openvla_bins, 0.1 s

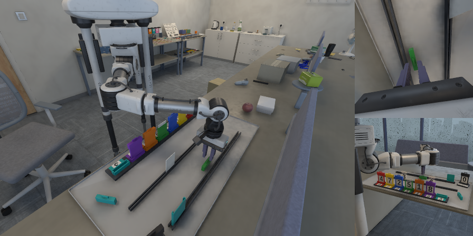R 127 155 667, -3 82 57, -81 -36 47, 20. Base. Camera 567, 2 -83 -56

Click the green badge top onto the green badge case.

128 128 128 128 128 128 45 128 128 128
